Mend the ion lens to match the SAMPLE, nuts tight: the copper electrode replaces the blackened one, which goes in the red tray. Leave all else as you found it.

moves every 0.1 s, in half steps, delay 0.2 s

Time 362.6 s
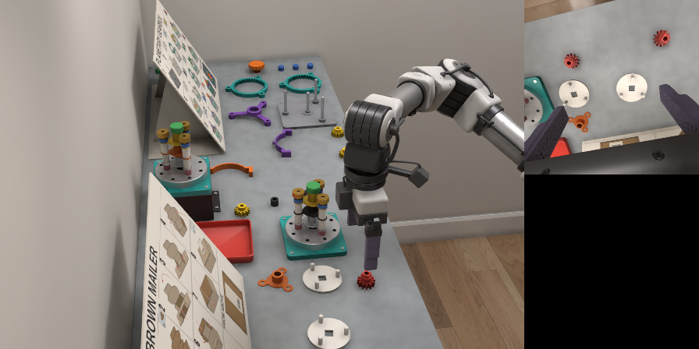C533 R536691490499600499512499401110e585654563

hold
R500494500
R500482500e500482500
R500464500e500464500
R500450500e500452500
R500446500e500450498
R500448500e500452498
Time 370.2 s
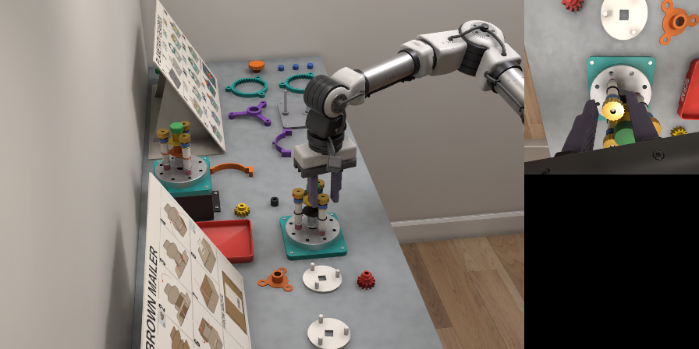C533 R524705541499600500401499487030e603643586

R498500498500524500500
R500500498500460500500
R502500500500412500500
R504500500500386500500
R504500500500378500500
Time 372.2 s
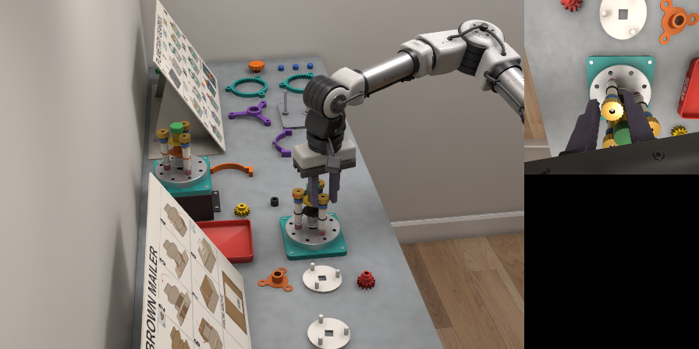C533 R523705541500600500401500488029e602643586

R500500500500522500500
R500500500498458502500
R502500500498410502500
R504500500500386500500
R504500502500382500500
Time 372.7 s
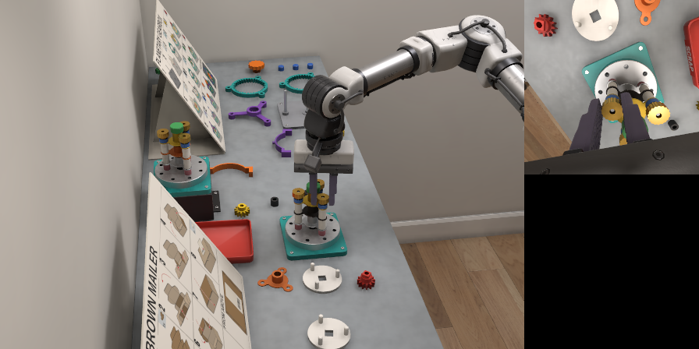C533 R523705541499600499401499490024e603643586

R504500502500380500500
R502500504500380500500
R502500504500380500500
R502500504500388500510
R500500502500426500506
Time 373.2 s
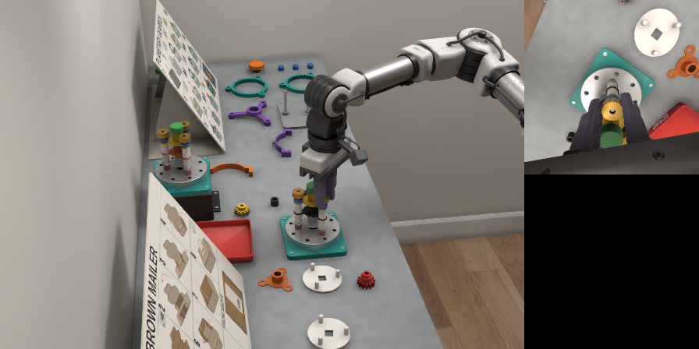C533 R524705542499600500458500409023e602650588

R500500500500476500500
R500500498500540500500
R500500498500590500500
R498500496500616500500e502468494
R498500496500620500500
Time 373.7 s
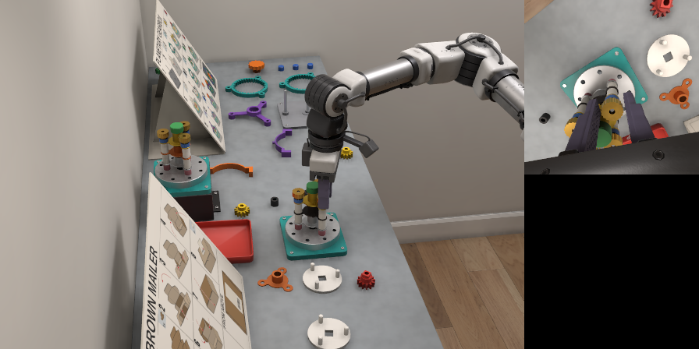C533 R524705542499600500461500408029e602650588

R496500496500620500500
R496500498500620500500
R496500500500620500500
R496498500500612500485
R496500500500572500500
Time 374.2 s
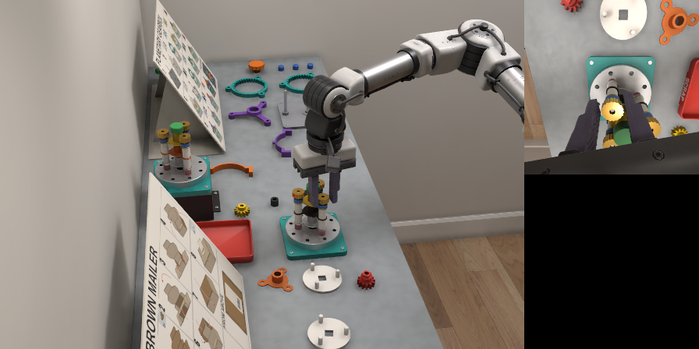C533 R523705541500600500401500488029e602643586

R498500500500522502500
R500500500500458502500
R502500500500412500500
R504500500500386500500
R504500502500380500500
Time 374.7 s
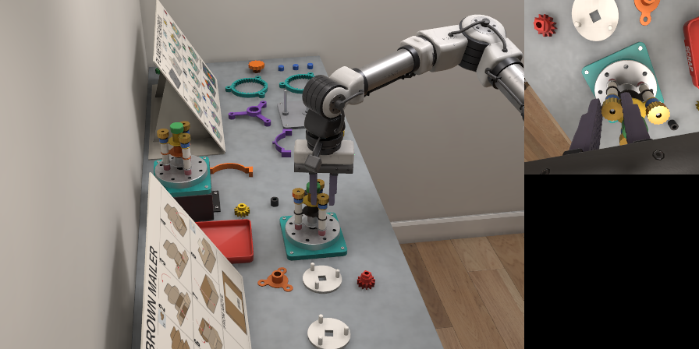C533 R523705541499600500400499490024e602643586

R504500502500378500500
R504500504500380500500
R502500504500380500500
R502500504500388500510
R500500502500426500505
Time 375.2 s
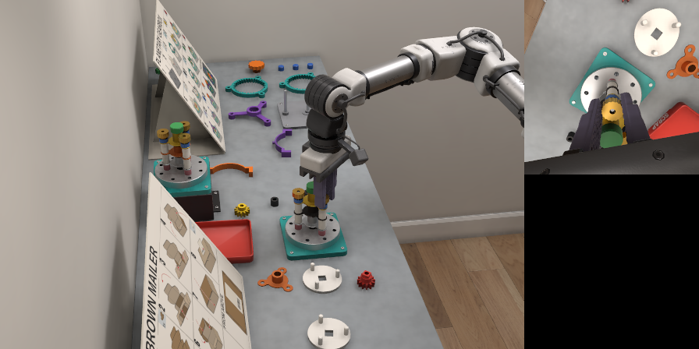C533 R524705542499600500458500409024e603650588

R500500500500476500500
R500500498500540500500
R500500498500590500500
R498498496500616500500
R496500496500620500500
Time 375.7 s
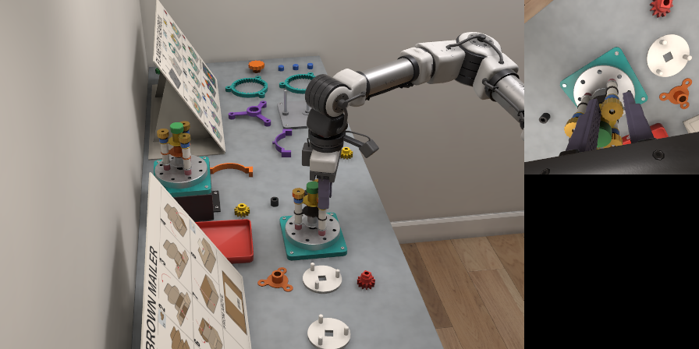C533 R524705542499600500461500408029e603650588

R496500496500620500500
R496500498500620500500
R496500500500620500500
R496500500500612500486
R496500500500572502500
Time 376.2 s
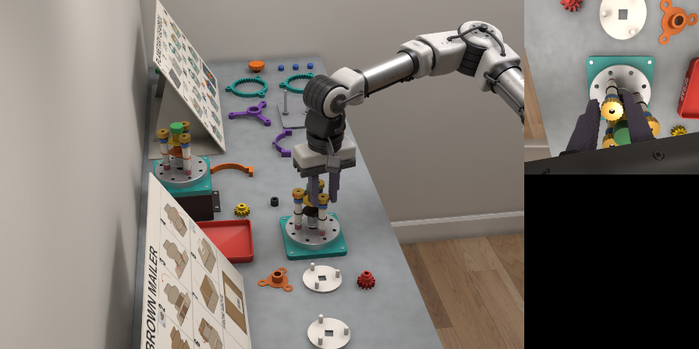C533 R523705541500600500401500488029e602644586

R500500500500522500500
R502500500500460500500
R502498500500412500500
R504498500500386500500
R504498502498380500500
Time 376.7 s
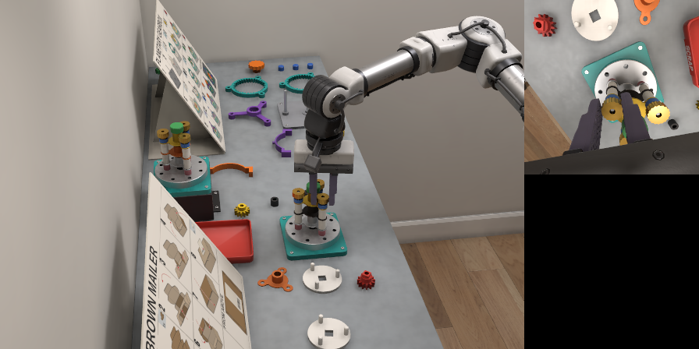C533 R523705541499600500400499490024e602644586

R504498502498380500500
R502498504500380500500e502520506
R502498504500380500500
R502498504500388500510
R500498502500426500505
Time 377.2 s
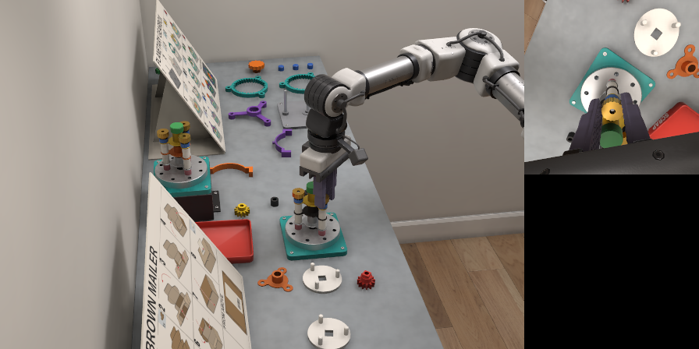C533 R524705542499600500458500409024e603650588

R500500502500468500500
hold
R500500500
hold
hold
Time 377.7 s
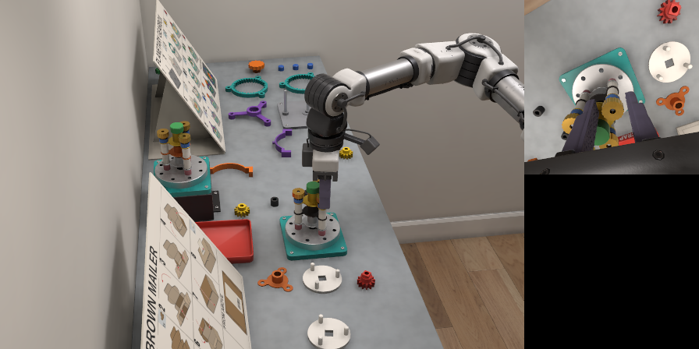C533 R524705542499600500490500400029e602652589

hold
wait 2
R500498498500546500500
R500498496500594500500
R498498496500618502500
R498500496500620500500
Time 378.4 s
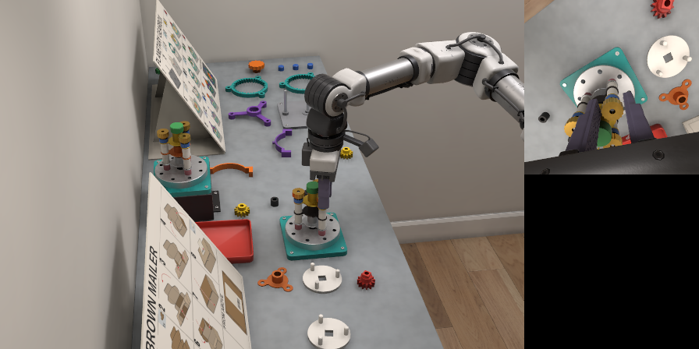C533 R524705542499600500461500408029e603650588

R496500498500620500500
R496500498500620500500
R496500498500620500500
R496500500498614500500
R496500500500574500500
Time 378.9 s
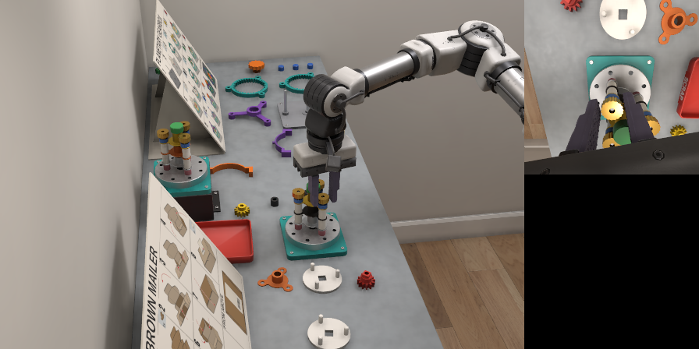C533 R524705541499600500401499488029e602644586

R498500500500530500500
R500500500
R500500500500500502486
hold
R500500500500500500500
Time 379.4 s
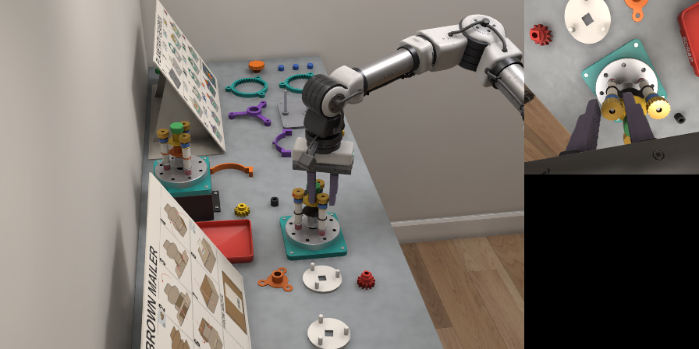C533 R523705541499600500402499521029e603641586

hold
hold
hold
R500500500500492500500
R502500500500454500500
R504500500500412500500
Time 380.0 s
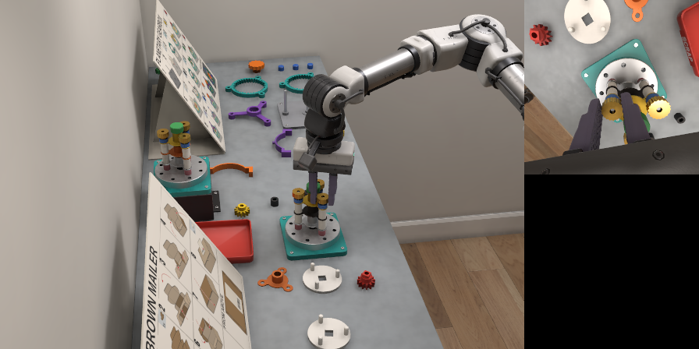C533 R523705541499600500402499520024e603641586

R504500502500386500500
R504500502500380500500
R504500502500380500500
R502500504500382500500
R502500504500382500500
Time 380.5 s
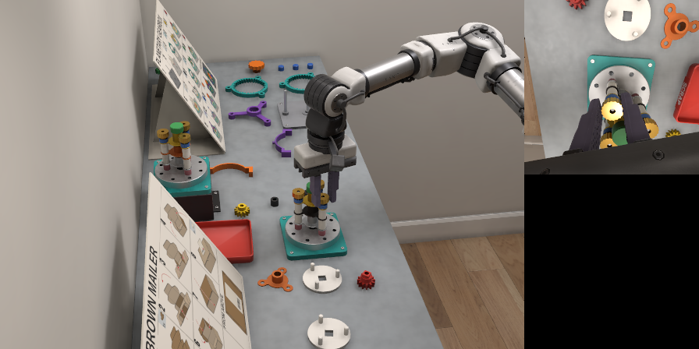C533 R524705541499600500418499442024e603648588

R502500504500388500510
R500500504500426500505
R500500502500476500500
R500500498500540500500
R500500496500588500500
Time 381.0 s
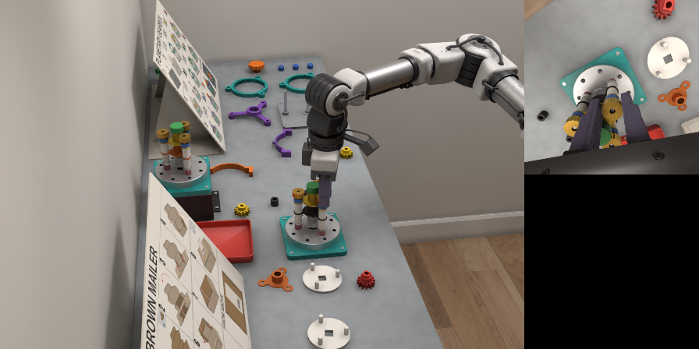C533 R524705542499600500488500401024e603653589

R498500496500614500500
R496500496500620500500e500466492
R496500496500622500500
R496500498500620500500
R496500498500620500500
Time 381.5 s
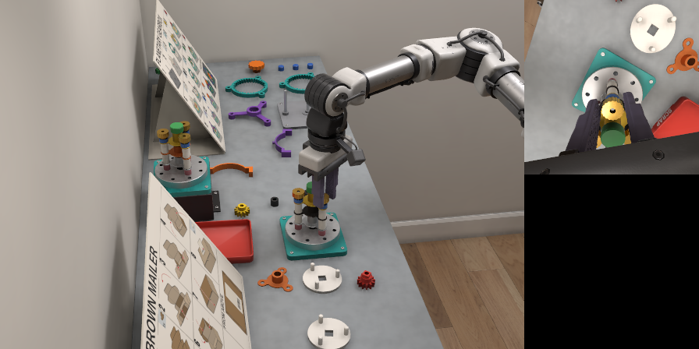C533 R524705542499600500420499440029e603646587

R496500500500612500486
R496498500500574500500
R500500500500522500500
R502500500500458500500
R504500500500410500500
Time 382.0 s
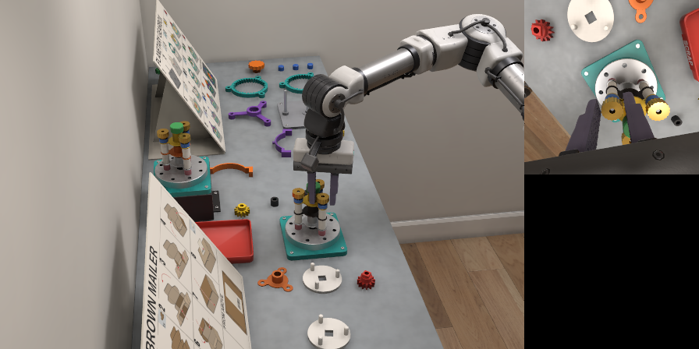C533 R523705541499600500402499520029e602641586

R504500502500386500500
R504500502500382500500
R504500502500380500500
R504500504500380500500
R502500504500380500500
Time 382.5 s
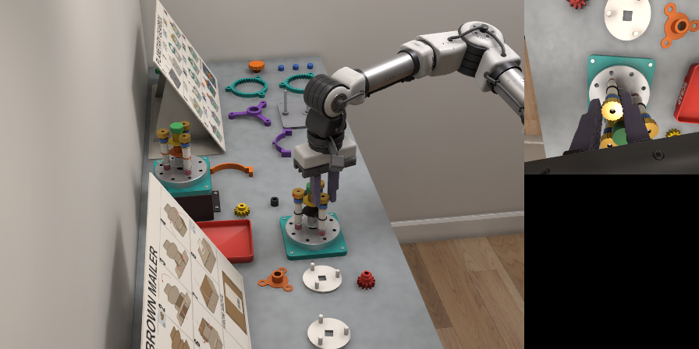C533 R524705541499600500418499443024e603647588

R502500504500388500510
R500500502500426500505
R500500502500476500500
R500500498500540500500
R500500496500590500500
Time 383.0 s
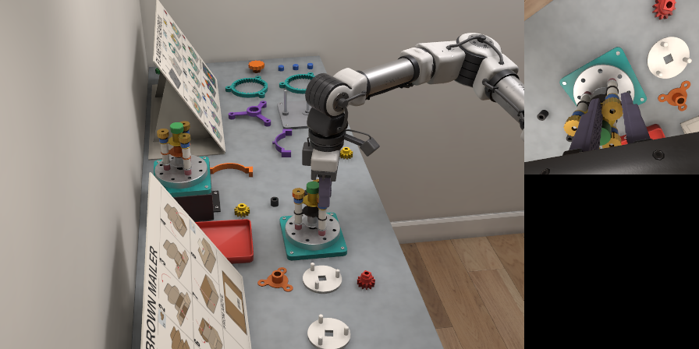C533 R524705542499600500488500401030e603652589

R498500496500616500500
R496500496498620500500
R496500498498620500500
R496500498500620500500
R496500498500620500500
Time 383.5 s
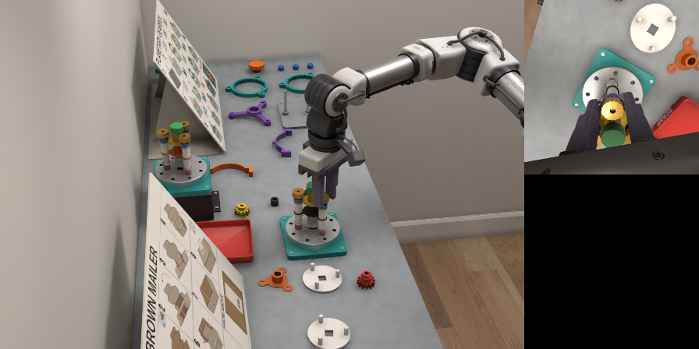C533 R524705541499600500420499440029e603647587

R496500498500612500486
R496500500500572500500
R500500500500522500500
R502500500500458500500
R504500500500412500500
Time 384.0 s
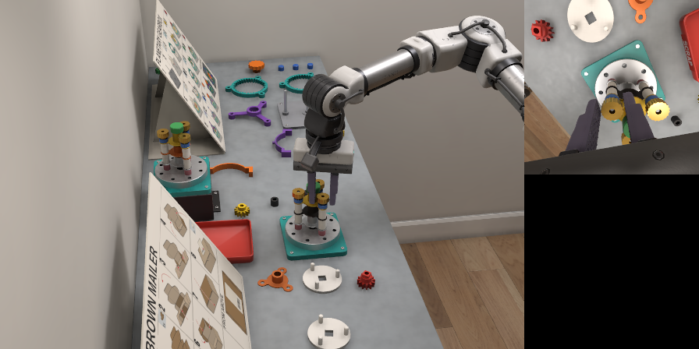C533 R523705541499600500402499520024e602642586

R504500502500386500500
R504500502500380500500
R504500502500380500500
R504500504500380500500
R502500504500382500500
